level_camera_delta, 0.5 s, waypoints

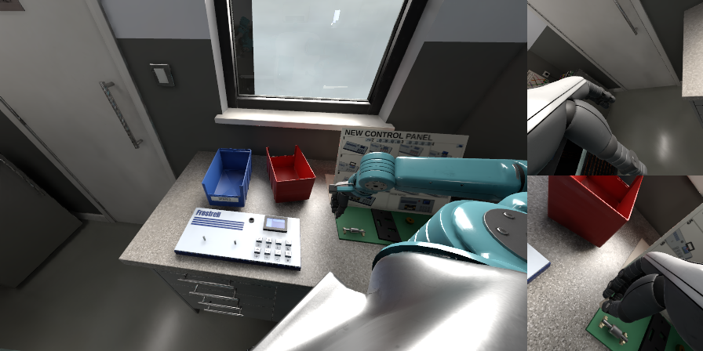R 240 466 355, -2 97 -24, 11 24 96, 2, tips 16 39 124, 24 56 125, 7 57 125. L -485 213 29, 0 100 0, 60 0 -80, 96, tips 15 12 123, 21 -106 124, 4 -106 125. Base. Head -37 41. Camera 564, 0 66 75, 100 0 0

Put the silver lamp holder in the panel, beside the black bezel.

R292501508519501499498t502516494i498491497m499492497 L500500500500500500500
